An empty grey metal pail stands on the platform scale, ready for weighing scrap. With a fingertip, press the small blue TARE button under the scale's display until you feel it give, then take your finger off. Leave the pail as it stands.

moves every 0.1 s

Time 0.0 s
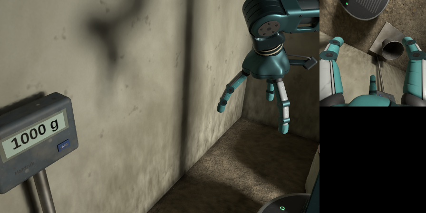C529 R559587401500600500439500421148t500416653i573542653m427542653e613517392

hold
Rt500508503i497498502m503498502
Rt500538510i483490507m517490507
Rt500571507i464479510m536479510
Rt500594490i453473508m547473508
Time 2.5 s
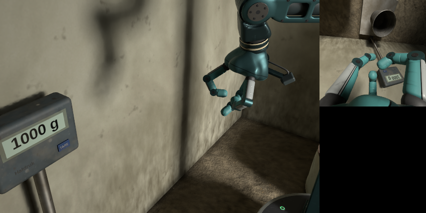C529 R538586400461591485425459447010t500500653i517510613m483510613e612517395

R462500497488516521500
R462500497488517521500
R463500497488517520500
R462500496488516520500
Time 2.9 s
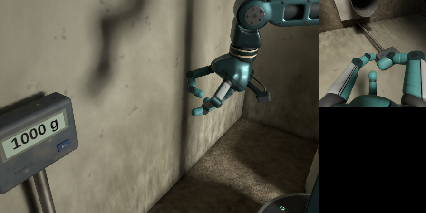C529 R521586399433572484432431474010t500500653i517510613m483510613e611517396

R462501496488516521500
R462501496487516521500
R462501496487516520500
R461500495488516520500
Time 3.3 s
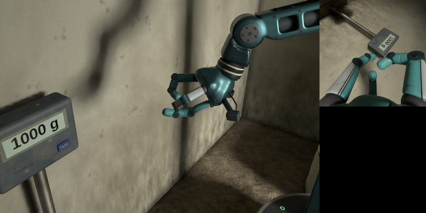C529 R504585398412547492453412502010t500500653i517510613m483510613e606515397

R466501495490514518500
R474501496492511514500
R485500498495507508500
R494499499
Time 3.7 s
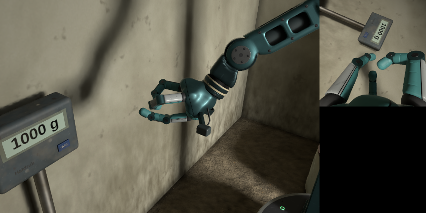C529 R493585397404528503473406519010t500500653i517510613m483510613e593509396

hold
hold
hold
hold
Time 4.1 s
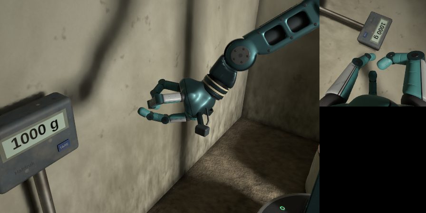C529 R492585397404527503474405519010t500500653i517510613m483510613e592508396

hold
hold
Re504505500
Re508510500
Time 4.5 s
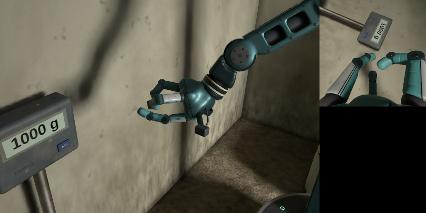C529 R492585397404527503474405519010t500500653i517510613m483510613e593509396

Re510512500
Re510513500
Re510514500
Re511515500
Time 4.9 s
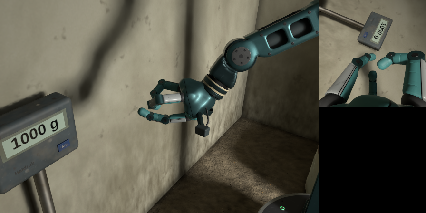C529 R492585397404528503473406519010t500500653i517510613m483510613e597514396

Re511516500
Re511517500
Re510518500
R500499500e510519500
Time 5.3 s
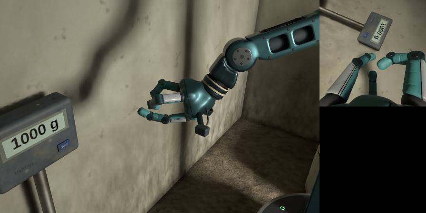C529 R492585397404528503473406519010t500500653i517510613m483510613e601521396

Re510520500
Re509521500
Re509522500
R499499500500500501500e508522500
